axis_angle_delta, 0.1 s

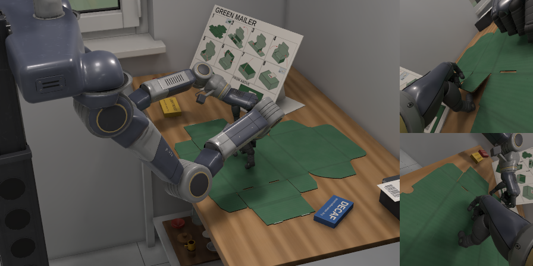R 526 11 809, 1 -1 -100, 0 100 -1, 40, tips 15 9 115, 15 84 117, 6 44 74, -10 40 66, -22 39 60. L 655 173 812, 32 -23 -92, -63 67 -39, 27, tips 17 -18 106, 16 -76 107, 6 -44 74, -10 -40 66, -21 -39 60. Base. Camera -191 -1319 1769, 35 79 -50, 91 -41 0

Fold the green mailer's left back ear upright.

right position: 0.0 -0.1 -1.0; rotation: -0.97 0.16 -0.20 1.7; gripper: 4.3; thumb: 0.0 0.0 0.0; index: -0.2 0.8 0.1; middle: 0.0 0.0 0.1; ring: 0.0 0.0 0.0; little: 0.1 0.0 0.0
left position: 0.1 -1.9 1.4; rotation: 0.29 0.95 -0.07 0.9; gripper: 2.7; thumb: 0.0 0.0 0.0; index: 0.0 0.0 0.0; middle: 0.0 0.0 0.0; ring: 0.0 0.0 0.0; little: 0.0 0.0 0.0
base: 0.0 0.0 0.0
